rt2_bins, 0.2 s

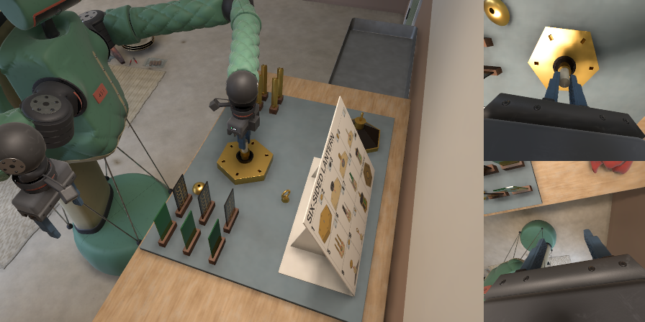R 272 -608 273, 0 0 -100, -28 -96 0, 72. L 638 -241 113, 0 1 -100, 46 89 0, 18. Base. Camera 673 -1023 918, -4 66 -75, 100 2 -3

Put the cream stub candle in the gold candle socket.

0 128 128 128 128 128 128 87 128 128 127 127 128 128 221 128 128 128
